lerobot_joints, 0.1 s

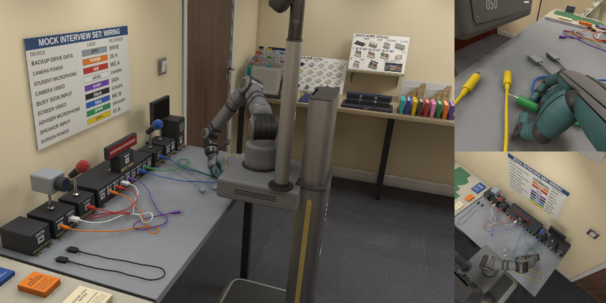R joints 64 62 32 102 -12 68 -101, 267 -113 -1, -54 4 -84, 8 100 0, 10, tips 15 24 91, 15 55 92, 5 36 62. Torso joints 579. Base. Camera -334 1544 806, 31 -88 -36, -94 -34 4
{"j1.pos": 64.2, "j2.pos": 61.9, "j3.pos": 31.7, "j4.pos": 102.1, "j5.pos": -11.7, "j6.pos": 68.3, "j7.pos": -100.9, "grip.pos": 12, "thumb_x.pos": 14.6, "thumb_y.pos": 23.8, "thumb_z.pos": 90.7, "index_x.pos": 14.6, "index_y.pos": 55.5, "index_z.pos": 91.9, "middle_x.pos": 4.9, "middle_y.pos": 36.4, "middle_z.pos": 61.8, "t1.pos": 578.8, "forward.pos": 0.0, "left.pos": 0.0, "turn_left.pos": 0.0}

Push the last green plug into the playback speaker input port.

{"j1.pos": 64.1, "j2.pos": 62.0, "j3.pos": 31.5, "j4.pos": 102.0, "j5.pos": -11.8, "j6.pos": 68.3, "j7.pos": -100.8, "grip.pos": 6, "thumb_x.pos": 14.5, "thumb_y.pos": 26.8, "thumb_z.pos": 90.6, "index_x.pos": 14.6, "index_y.pos": 51.2, "index_z.pos": 91.4, "middle_x.pos": 4.6, "middle_y.pos": 36.5, "middle_z.pos": 62.7, "t1.pos": 578.6, "forward.pos": 0.0, "left.pos": -0.1, "turn_left.pos": 0.0}
